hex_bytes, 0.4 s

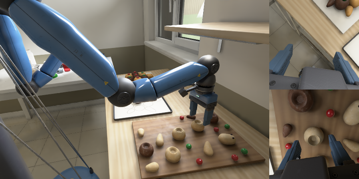R 250 388 515, 0 100 0, 39 0 -92, 65. L -311 286 972, 35 85 39, 74 0 -67, 94. Base. Camera 459, -3 43 90, 100 6 0

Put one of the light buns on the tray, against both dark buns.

7F27F998B8008008004E4800800800800800800000800800800
